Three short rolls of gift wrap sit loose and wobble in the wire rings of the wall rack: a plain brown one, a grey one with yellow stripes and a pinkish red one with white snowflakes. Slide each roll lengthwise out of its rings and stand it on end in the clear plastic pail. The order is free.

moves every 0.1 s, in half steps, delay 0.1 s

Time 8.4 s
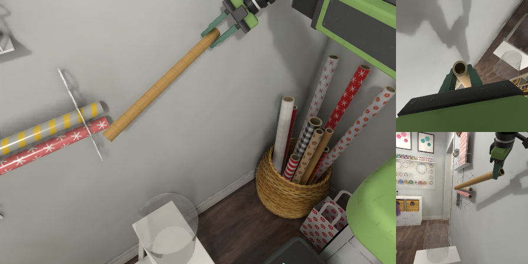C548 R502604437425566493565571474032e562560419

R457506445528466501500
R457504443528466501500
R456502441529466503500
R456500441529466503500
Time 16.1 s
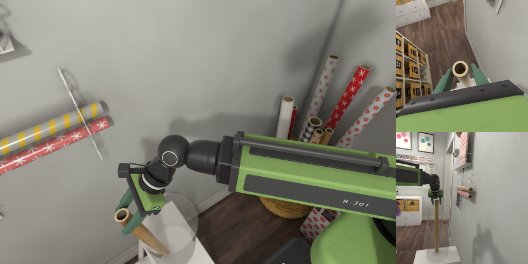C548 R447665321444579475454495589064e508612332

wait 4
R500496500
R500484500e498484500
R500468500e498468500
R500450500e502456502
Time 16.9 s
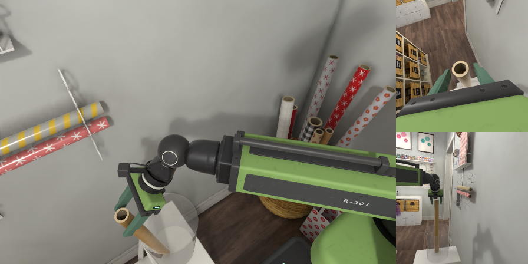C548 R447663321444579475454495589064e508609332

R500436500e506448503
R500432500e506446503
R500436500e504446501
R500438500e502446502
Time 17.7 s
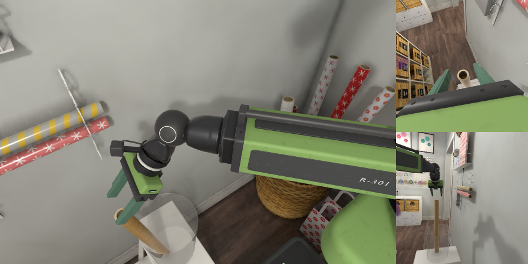C548 R447643321443578475454495589064e509590332

hold
hold
hold
R498500500474536489500
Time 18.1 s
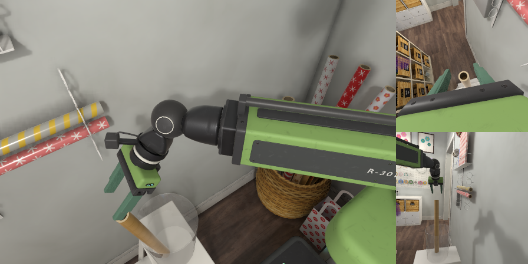C548 R447640321444579475454495589064e509587332

R498500500449572478500
R500500500432598468500
R500500500427604467500
R500500502425606467500
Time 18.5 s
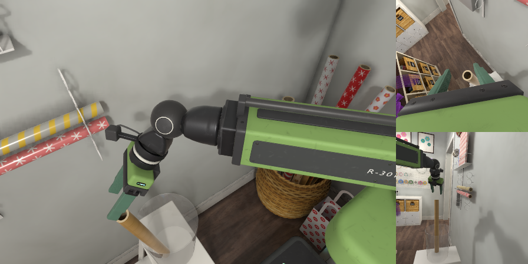C548 R447640321444579475495527596064e508587332

R500498502425606467500
R500498502425606467500
R500498504428600469500
R497494529443580479500
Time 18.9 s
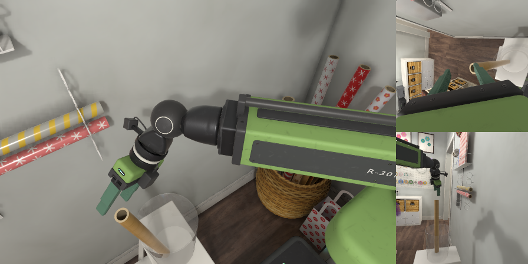C548 R447640321444579475557558558064e508587332

R493488557459556491500
R490482586472542499500
R490480600474538503500
R491482604474538503500
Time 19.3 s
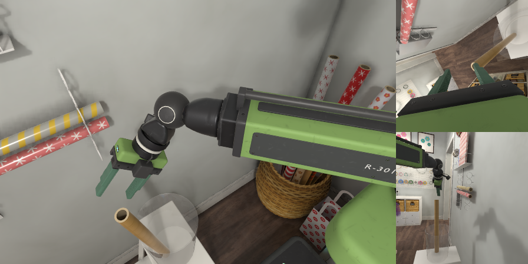C548 R446638331440576475575564517064e510586342

R491484606474538503486
R491486608474538501500
R492486612474538499500
R492486612474538499500
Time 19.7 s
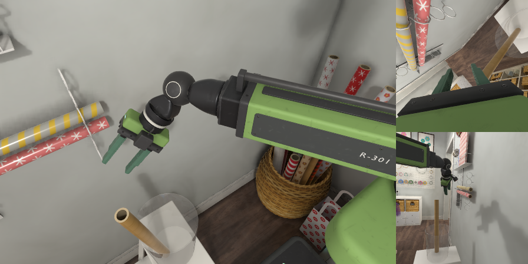C548 R444635350434572478575565489050e511587357

R494488614474538499500
R496488615476538499500
R498490617476540499500
R496490615474540499500
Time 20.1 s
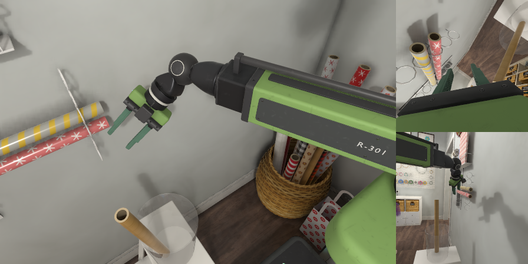C548 R443633370430569482570561461050e511587371

R491490610474538499500
R482490599474534501500
R472490584476532501500
R463492563480526500500
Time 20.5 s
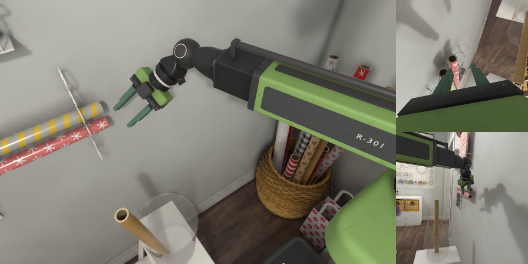C548 R441631389427566486558552438050e510587385

R461492541484520500500
R472494522490512501500
hold
hold
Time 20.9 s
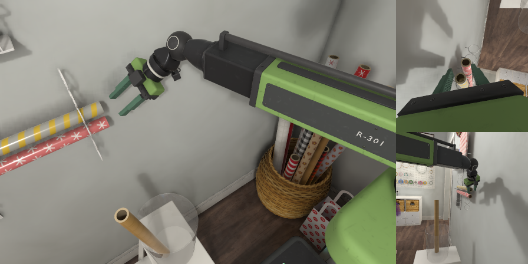C548 R435630396425565489551545427050e505586389

R500500500
hold
R496502499
R479502493500500500500
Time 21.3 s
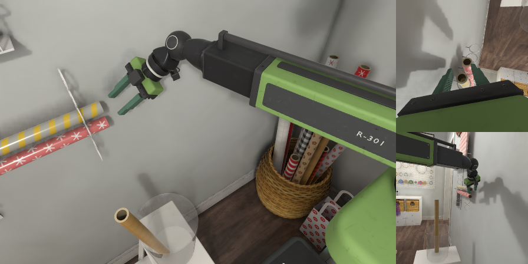C548 R435630396425565489550546427050e505587389

R458502485
R445500479498500498500
R442500473
R444500471
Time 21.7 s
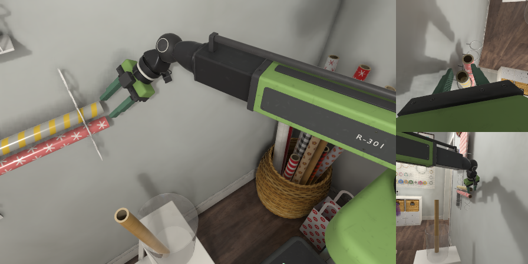C548 R427631393425565488550545426050e498587387

R447498466
R456498471
R467498476
R480498486
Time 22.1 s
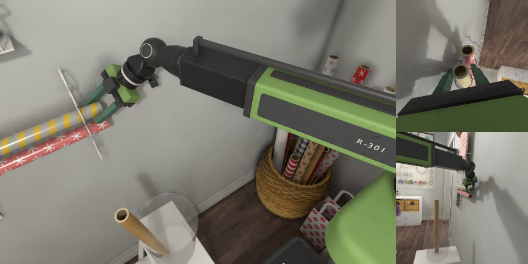C548 R419631388425565488551545426050e490587383

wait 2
R500498500500500500460
R500498500500500500460
R500500502500500500460
hold
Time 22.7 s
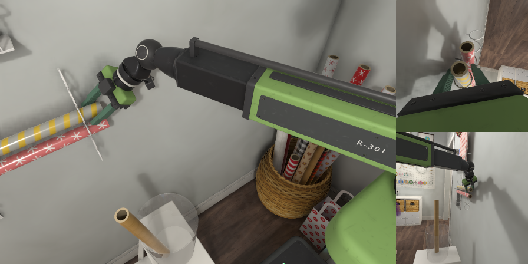C548 R417630387425565488550545426050e489587382

hold
R500500500500500500460
R500500500500500500490
R500500500500500500490
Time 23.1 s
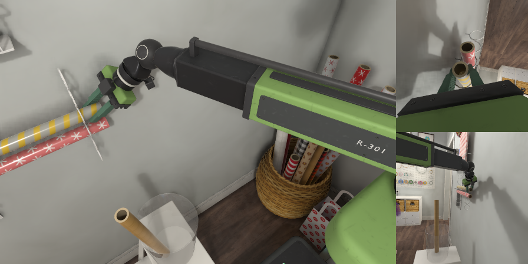C548 R417631387425565488550545426033e489587382

R500500500500500500490
R500500500500500500490
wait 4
R524496517504500501500
R549492534506500503500
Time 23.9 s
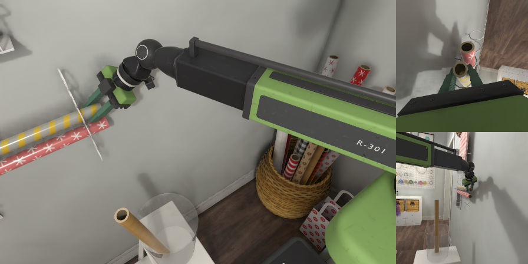C548 R418631388425565488550545426032e490587382

R577492555509502505500
R595492565
R606494572502500504500
R610496573
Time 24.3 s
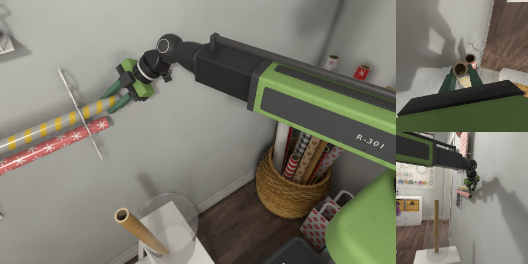C548 R434629398423563491549549428032e505587389

R610498575500500500500
R610500575
R610500577
R613500579
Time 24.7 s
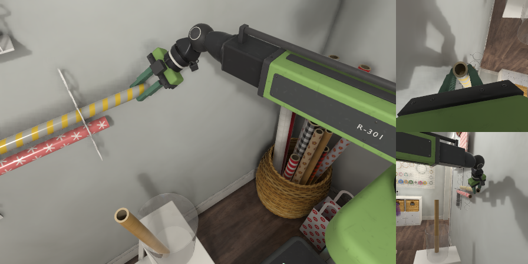C548 R453629411423563491549550429032e522587400

R613500579
R612500577
R612500575
R612500577
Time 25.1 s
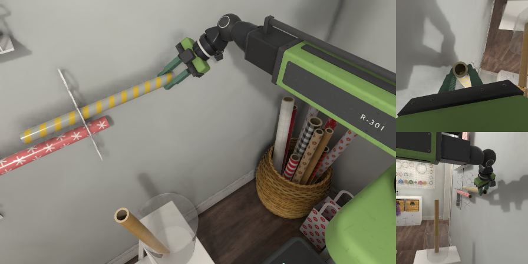C548 R473629425423563491549550429032e539587411

R612498577
R610498577
R610500575
R608500573
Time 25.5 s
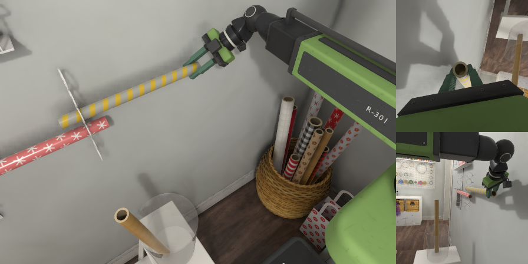C548 R493629438423563491549550428032e556587422

R601500570
R588500562502500500500
R565502538506494499500
R540504513512486499500
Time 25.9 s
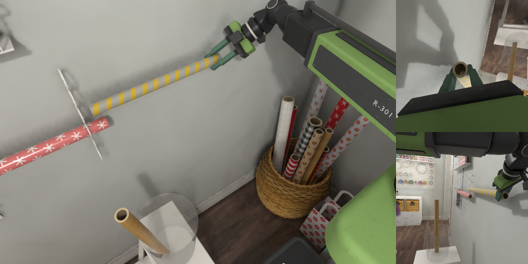C548 R509629449423563491550551430032e569587431

R515506490516480498500
R497506474520476500500
R484504466524472501500
R477504459526468501500
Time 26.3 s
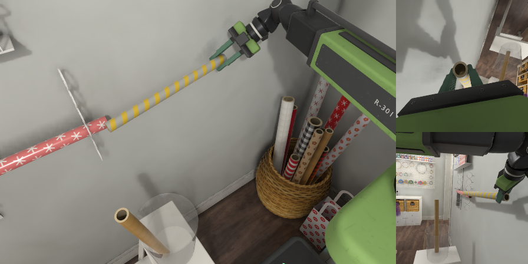C548 R510631446425566488560558444032e568587430

R473504457527466503500
R471504457527466503500
R467502458527464505500
R463502458527464505500
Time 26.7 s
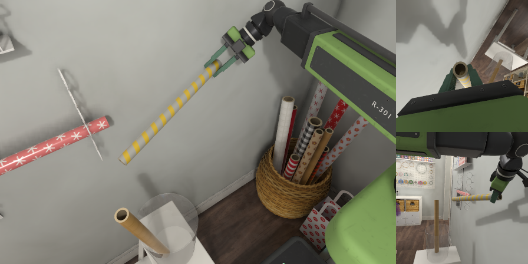C548 R505632438428568484569566469032e563587426

R461502461527464507500
R461500463527466507500
R461498464527466509500
R459496465525464509500
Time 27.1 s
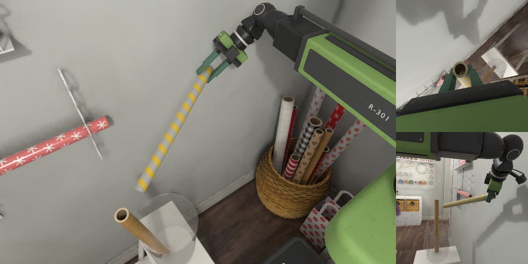C548 R498633432430568481570571497032e556587422

R458496467526464511500
R455494465526464513500
R457492465524464515500
R457488463524464515500
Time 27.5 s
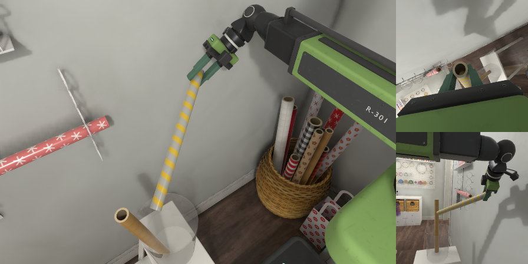C548 R490632425430568476563574525032e549587419

R459486461522464517500
R459484459522464517500
R460484457521464520500
R462482454519464520500
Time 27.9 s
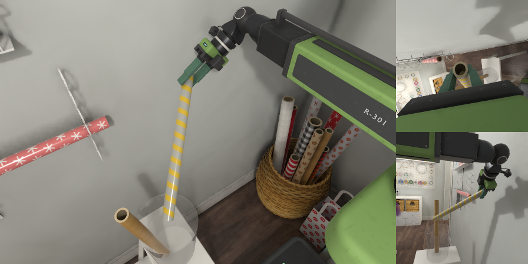C548 R483630418430565470547574548032e544587417

R464480452519464522500
R466478450519466522500
R467476448519466522500
R469474445517466524500
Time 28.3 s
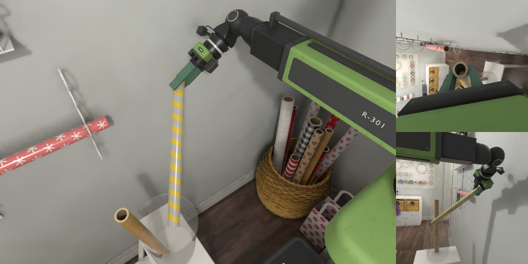C548 R477627409429559463525571565032e539587414

R473472447515464524500
R474470449515466526500
R476470453513468527500
R478472456513472525500
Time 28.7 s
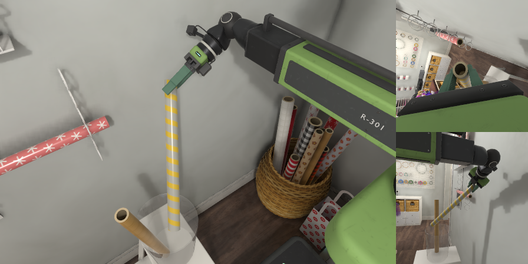C548 R472623400429553454500566575032e535587411

R484474466509476521500
R487478475506482517500
R492486485503490512500
hold
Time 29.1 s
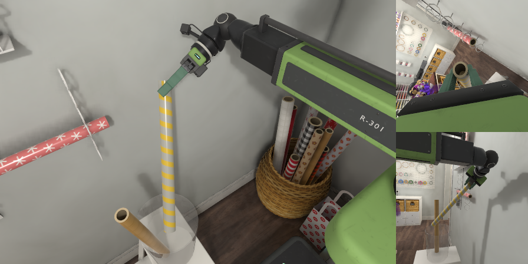C548 R469619395429547448483561578032e532587410

R500496498500498502500
hold
hold
R500500502500500498500
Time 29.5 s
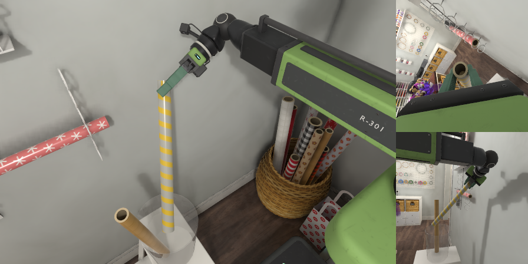C548 R469619395429547447482560578032e532587410

R500506500
R500520500e498518500
R500538500e500536498
R500556500e500552500
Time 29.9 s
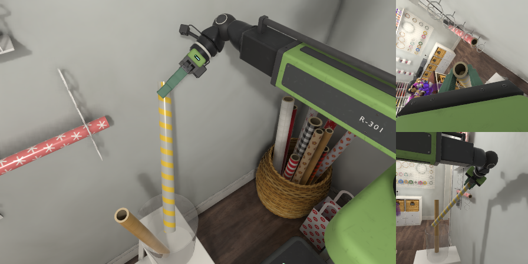C548 R469622395430548448483560578032e532590410

R500568500e498556498
R500566500e498556498
R500562500e498554498
R500560502e500554500
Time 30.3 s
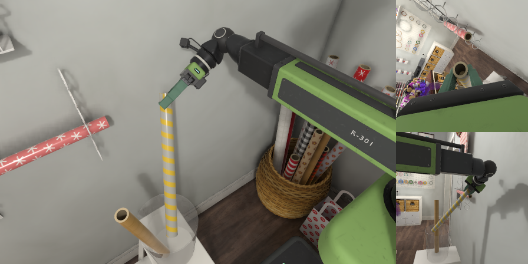C548 R469633395430549448483560579032e532600410

R500560502e500554500
R500560500e500554500
R500552500e502554500
R500540500e504550501
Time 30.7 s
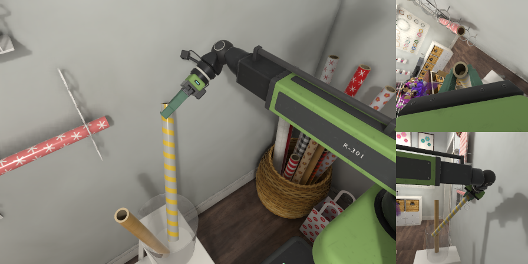C548 R469643395430549448483560579032e532610410

hold
hold
hold
hold
hold
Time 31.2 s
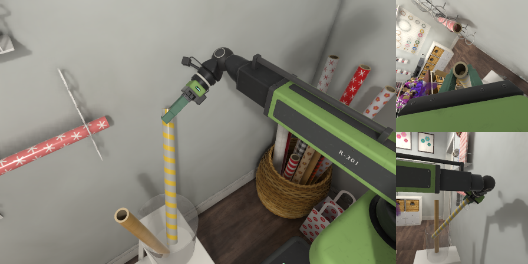C548 R469646395429548448483560578032e532614410

R503508477508494501500
R504518453516490502500
R499528430526486501500
R490536419531484502500
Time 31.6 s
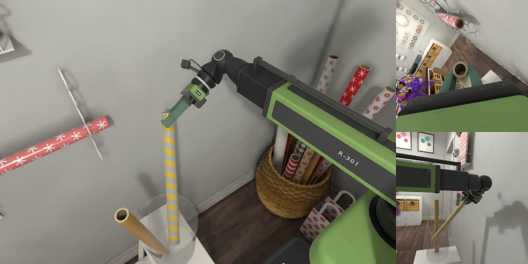C548 R470648388431552449478553582032e532614404

R472540417536484502500
R456542419538486501500
R438542421540490497500
R426542425538494495500
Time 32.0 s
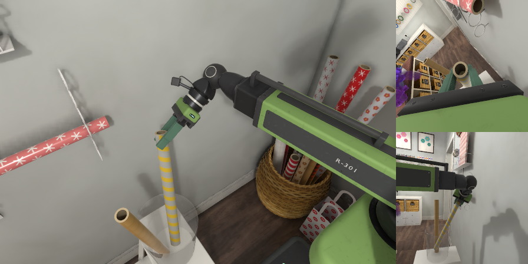C548 R463656374435563457471532590032e525614386

R423538429531496492500
R425532435525498491500
R437526443517500492500
R450518454511500493500
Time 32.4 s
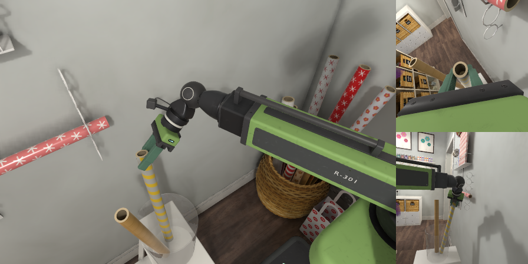C548 R450662362439573468470517594032e512614370

R464512466507500493500
R477508477
R488504487
R495502495
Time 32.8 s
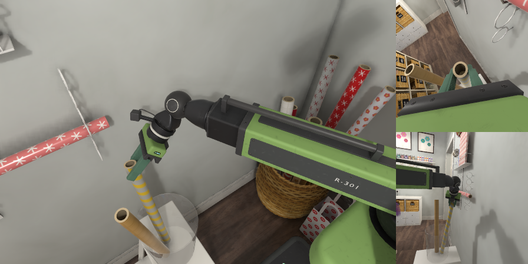C548 R444664357441575470471514595032e506614365

R500500500500500500500
hold
hold
R500500500502500500532
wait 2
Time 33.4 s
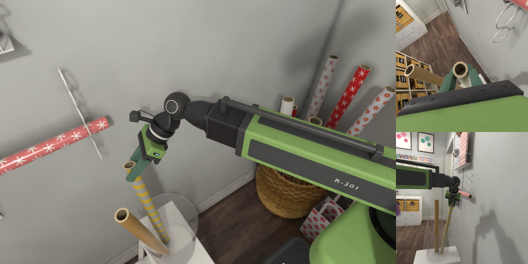C548 R444664357441575471471514595040e506614365

hold
hold
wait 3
R500494500
R500482500e498482502
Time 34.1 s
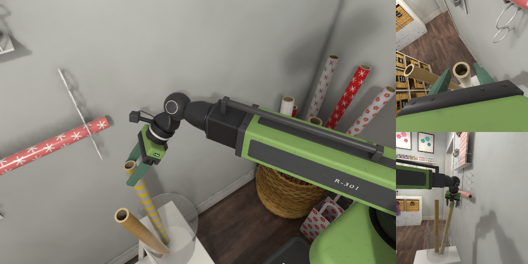C548 R444664357441576471471514595064e506614365

R500464500e500466502
R500448500e502454502
R500442500e500446502
R500448500e498448502
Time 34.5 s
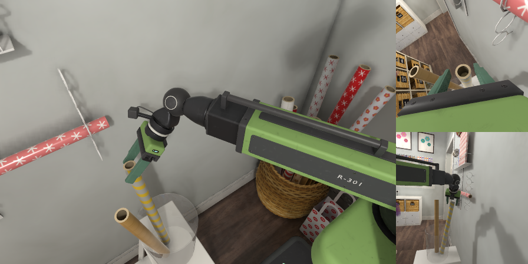C548 R444658357441575471471514595064e506606365

R500464502e498464500
hold
hold
hold
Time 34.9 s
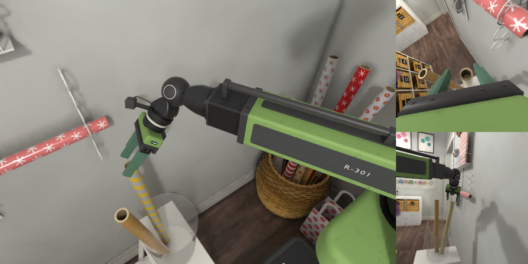C548 R444652357442576471471514595064e506601365

R492496519496508502500
R487490542490516503486
R480484569487526506500
R476482586485532506500
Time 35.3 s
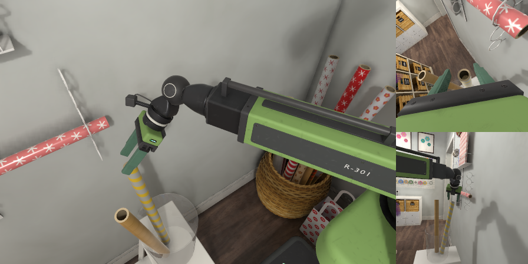C548 R443651361439574472476516596056e506602369

R474482598485536506500
R475484606485538506500
R477484608485538506500
R479484605485538506500
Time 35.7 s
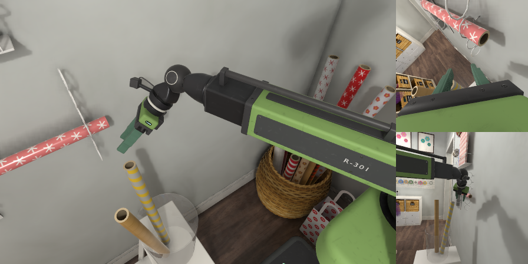C548 R439648378432570479496525597050e505602380

R482484595487534506500
R484486581482532504500
R490492552460548499500
R495496525431568492500
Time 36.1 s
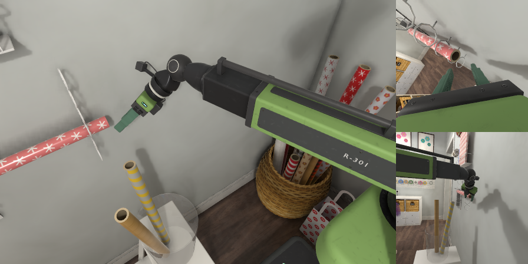C548 R435646395426566487516536592050e505602389

R499498506412582487500
R500498500404586486500
R500498500401586484500
R500498500399586484500
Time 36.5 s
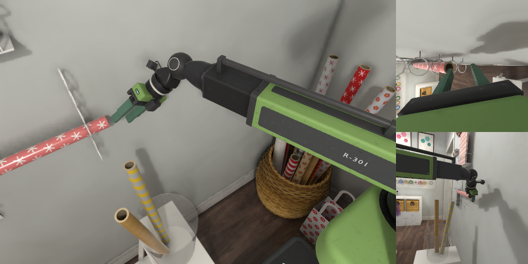C548 R435646396425565489555571545050e505602389

R500498500399588484500
R500500500402588486500
R500500500402588486500
R500500500406582487500
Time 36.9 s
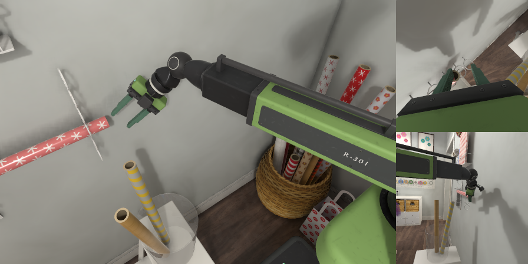C548 R435646396425566489565568466050e505601389

R500500500434558490500
hold
R500500500490508499500
R500500500
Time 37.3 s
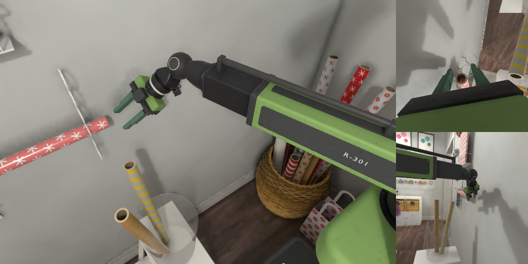C548 R435646396425566489551545426050e505602389

R500500500500500500500
hold
hold
R479498493
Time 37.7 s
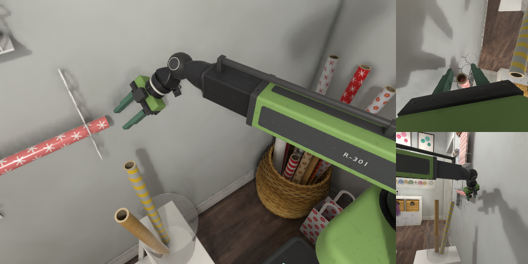C548 R435646396425566488550544426050e505602389

R458498487502500502500
R441498479
R440498473502500502500
R444498471
